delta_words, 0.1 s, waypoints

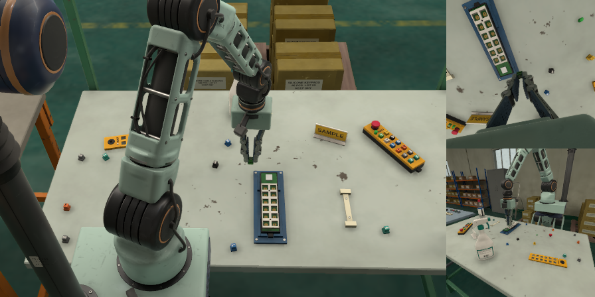R 42 985 893, 0 100 1, -100 0 10, 11. Base. Camera 1085, -2 73 68, 100 3 0

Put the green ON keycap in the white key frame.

R right 30 down 10 near 40 tipaway 0 close 2 B500500500
